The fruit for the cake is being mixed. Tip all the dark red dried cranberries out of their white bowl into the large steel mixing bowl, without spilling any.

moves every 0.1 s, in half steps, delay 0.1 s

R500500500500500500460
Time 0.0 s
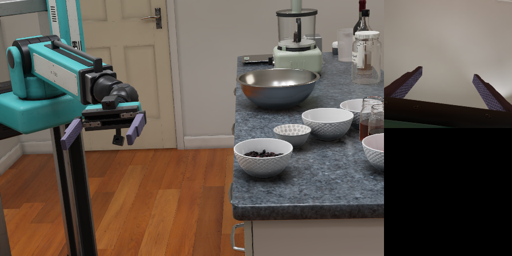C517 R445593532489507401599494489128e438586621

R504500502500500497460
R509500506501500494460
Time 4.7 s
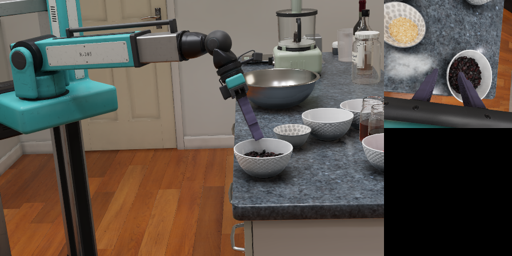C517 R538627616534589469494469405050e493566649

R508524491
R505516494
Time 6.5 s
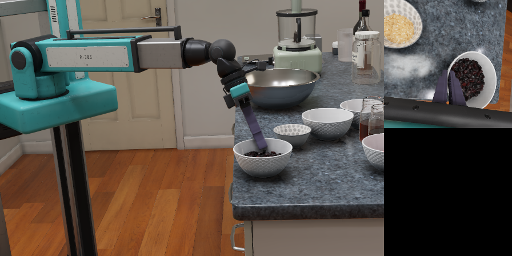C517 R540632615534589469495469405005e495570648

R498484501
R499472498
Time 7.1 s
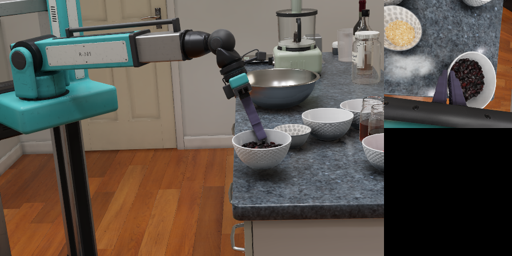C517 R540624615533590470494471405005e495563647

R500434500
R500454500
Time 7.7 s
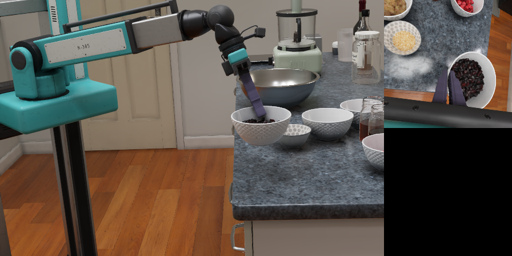C517 R540610615534589470494470405005e495551647

hold
R502494503494500499500
R506492511
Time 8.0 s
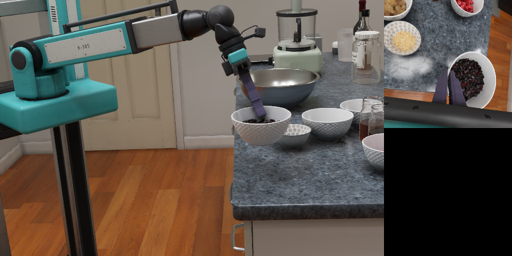C517 R540610615534589470494470405005e495551647

R512488523497498500500
R522484536
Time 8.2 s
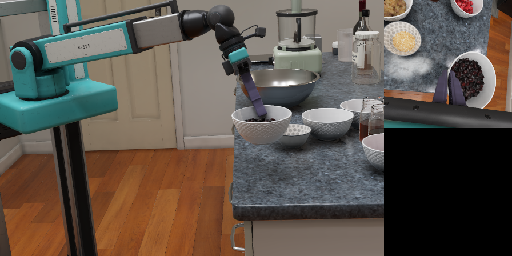C517 R541609616534589469494469405005e496551649

R531480552497496500500
R541476569497494500500
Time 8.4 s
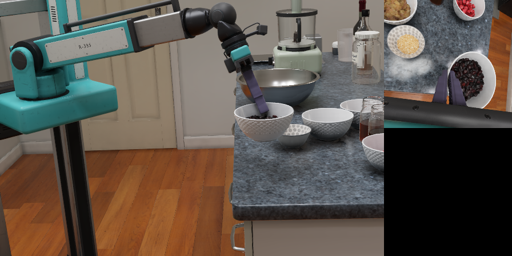C517 R544607620534589470495470405005e499549654

R546472583497494500500
R549472593497494500500
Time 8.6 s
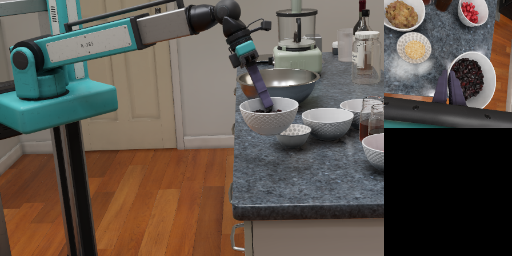C517 R548606626535589470497469405005e501548657

R546474600497494500500
R545478601499494498500
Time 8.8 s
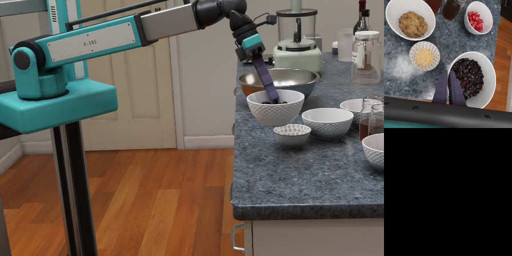C517 R553603636535589471499469405005e505546665

R541480604499494498500
R539484603499494498500
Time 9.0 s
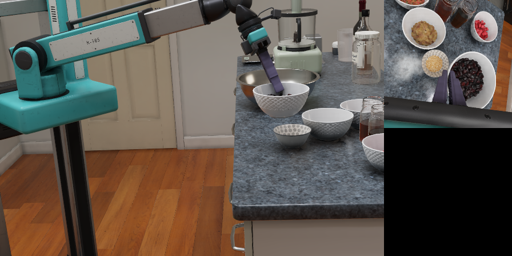C517 R558601647536589471500469405005e509544673

R535486606497494500500
R532488608497494500500
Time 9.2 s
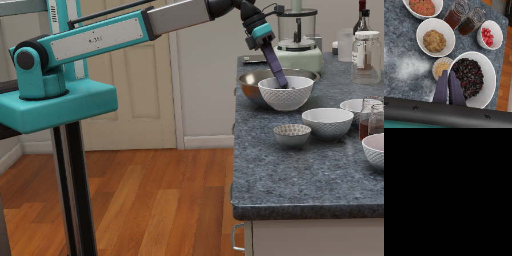C517 R563599660536589472503469405005e515542687

R529490607499492498500
R527494607499492498500
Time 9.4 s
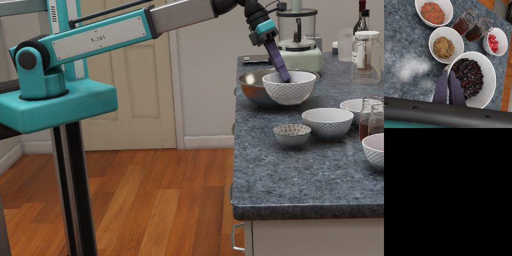C517 R567599672537589473505469405005e517542696

R523496609497494500500
R520496612498494501500
